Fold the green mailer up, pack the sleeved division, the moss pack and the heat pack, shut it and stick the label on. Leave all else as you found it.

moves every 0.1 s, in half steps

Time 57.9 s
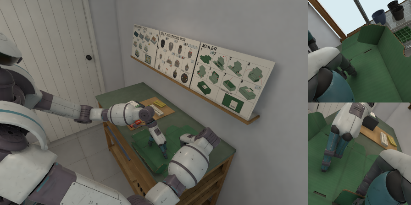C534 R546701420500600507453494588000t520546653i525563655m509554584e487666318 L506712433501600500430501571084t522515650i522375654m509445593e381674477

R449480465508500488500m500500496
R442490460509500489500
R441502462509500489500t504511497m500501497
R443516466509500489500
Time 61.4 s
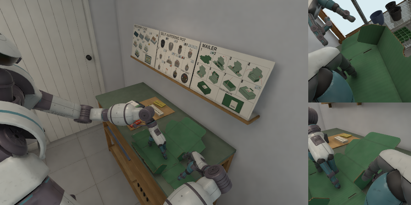C534 R539695391443577529534490593076t521491653i521621655m509554593e470676291 L505712432501600500431501572084t521514650i522374654m509445593e381674477

R524528492511530524500i500508498
R524526492511530524500
R522526492511530524500
R522526492512528522500 Li501513503
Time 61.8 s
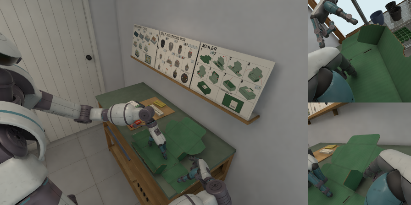C534 R543698390439564547555490583085t521486652i521630653m509554593e464681291 L505712432501600500431501572084t521514650i522374654m509445593e381674477

R519524493510526521500
R515518495509520515500
R510514499505512510500
R507508500502506504500
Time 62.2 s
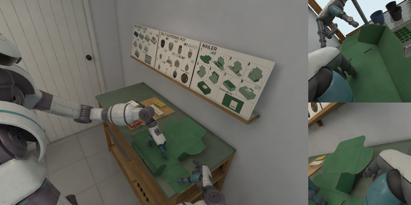C534 R545701389440553560567493574085t521486652i521629653m509554593e459684291 L505712432501600500431501572084t521514650i522374654m509445593e381674477

hold
hold
hold
Lt502495502i500514503
hold
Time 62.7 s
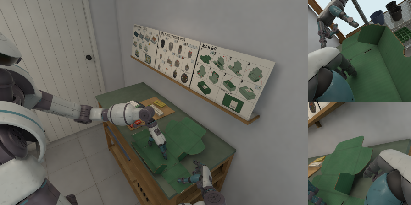C534 R546701389440553560567492573085t521486652i521629653m509554593e459684291 L506712432501600499431501572084t521515650i522375654m509445593e381674477

Lt502494501
R503504502 Li500512502
hold
Lt503494501
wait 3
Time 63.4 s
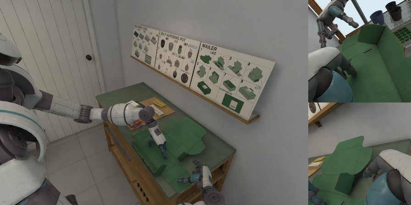C534 R546701389440553560567492574085t521486652i521629653m509554593e459684291 L505712432501600500431501572084t522514650i522374654m509445593e381674477

hold
Re505492484
Re514480464
R502504501e521470452 Lt503495501
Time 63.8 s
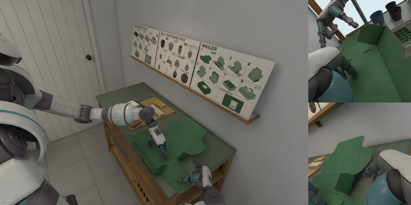C534 R546701389440553560567493574085t521486652i521629653m509554593e460683288 L505712432501600500431501572084t522514650i522374654m509445593e381674477

Re521468452
Re522466455
Re516474468
hold
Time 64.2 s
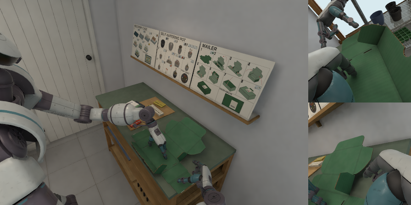C534 R546701389440553560567493574085t521486652i521629653m509554593e464676280 L506712432501600500431501572084t522515650i522375654m509445593e381673477

hold
Lt504494501
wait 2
Ri501501500
Rt501495498i502507497m499503509
Rt499485493i504516492m498521532
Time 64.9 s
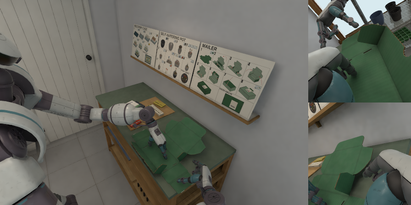C534 R546701389440553560567492573089t521483651i523631652m508555599e464676279 L505712432501600500431501573084t522514650i522374654m509445593e381673477

Rt499477486i506528482m497566546
Rt501476483i506525481m498589529
Rt498484486i505515486m499576507
Rt501492491i503507491
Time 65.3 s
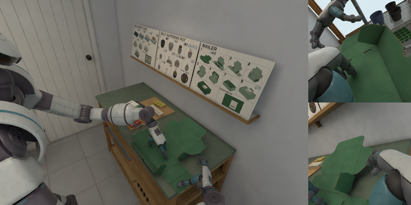C534 R546701389440553560567492573119t520457633i529658634m505646637e464676279 L505712432501600500431501573084t522514650i522374654m509445593e381673477

Ri501503496m500520493
Rt501499498
R506512506
R514538526500498500500
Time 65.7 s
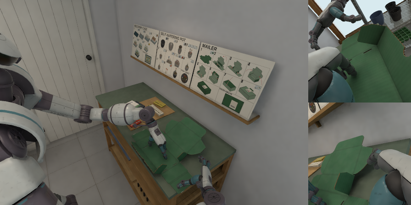C534 R546703389440553560567492573119t521455630i530660631m505660632e464676280 L505712432501600500431501573084t522514650i522374654m509445593e381673477

R516560549
R503558566499498502500
R482538572
R462518571
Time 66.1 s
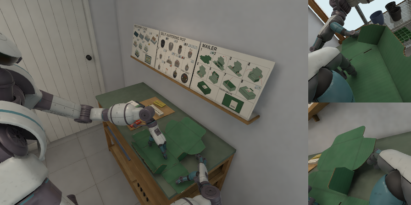C534 R544712402439552559566493575119t521455630i529660631m505660632e466679291 L506712433501600500431501573084t523514650i522374654m509445593e381673477

R450506563 Li499514503
R439504546
R433504523i501500500
R431502493
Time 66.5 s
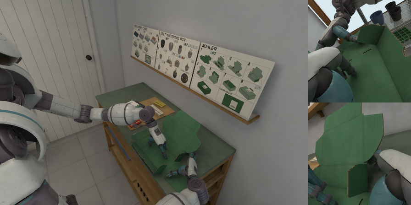C534 R532712410439553560567494574119t521455630i529660630m505660632e459683290 L506712433501600500431501573084t523514650i521375654m509445593e381673477

R429502473501502498500i502500500e448508436
R436502471501508498500e442508432
R444502480500516500500 Li501513503
R458504499500524500500i501497502
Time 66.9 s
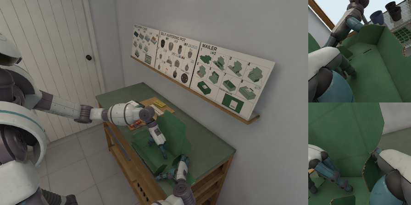C534 R520712405445553564573493568119t521455630i530663628m505660631e448685277 L506712433501600500431501573084t523514650i521375654m509445593e381674477

R472502510502528501500i501496503
R484502514502522501500i501495504
R491502513500514500500
R497504515500510500500t504500501i500496503
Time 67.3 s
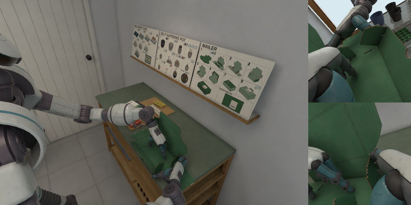C534 R517711405453553571581493558119t517455629i530660630m505660631e440687272 L505712432502600499431502573082t523514650i522378655m509445593e381674477

R499504513t506500501
Rt507500501
Rt508500500
Rt507502501i500499501m500499501
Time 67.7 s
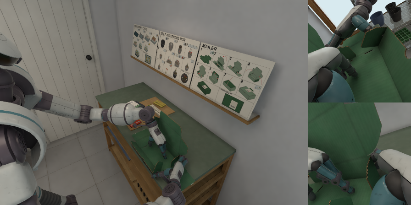C534 R518711406453553571581493558119t517455630i530659631m505660631e440687272 L505712432502600499431502573082t523514650i522378655m509445593e381674477

R499506509t505506504i500501500m500496505
R501504506t504508509m500492508
Rt504512511m500490509 Li499510502
Rt504512510m500489509
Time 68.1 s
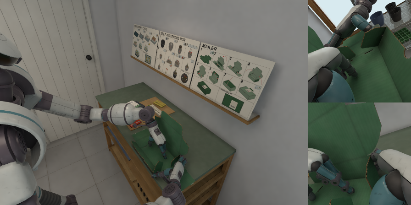C534 R518711405453553571581493558119t517459634i529661630m505651640e440686272 L505712432502600499431502573082t523514650i522377655m509445593e381674477

Rt504512509m500489509
Rt504514510m500500499 Lt503495501
Rt504515510 Li499509501
hold
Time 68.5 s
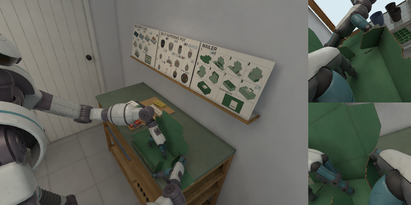C534 R518710405453553571581493558119t517463638i529661630m505652640e440686272 L505712432502600499431502573082t523514650i522377655m509445593e381674477

hold
Li499510502
Rt504507506i500495503m501497501
Rt504511505i500490506m501494502 Li499511502
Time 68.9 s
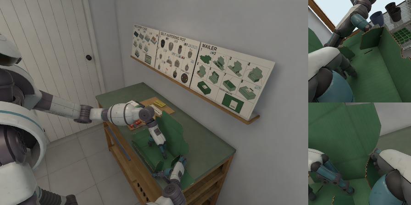C534 R518710405453553571581494558119t517464640i529660630m505652640e440686272 L505712432502600499431502573082t522514650i522377654m509445593e381674477

Rt504514507i500489507m500492503 Li499511502
Rt504511504i500494504m500495501
Ri500498502
Rt503510506m500497501
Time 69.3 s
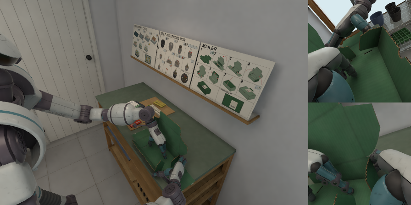C534 R518710405454553571581493558119t518466638i529656633m505650641e440686272 L505712432502600499432502573082t522514650i522377654m509445593e381674477

Rt503510506
R500510512
R502508511m500495502
R505506510
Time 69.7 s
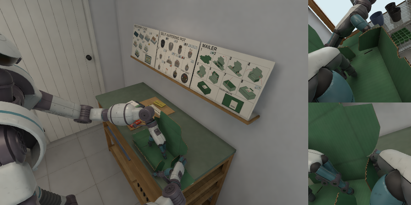C534 R518710405454553571581493558119t519467640i529656633m505649641e440686272 L505712432502600499432502573082t522514650i522377654m509445593e381674477

R505506510
R507504512t501509505i501498501
R508504510
R508504510t501508505
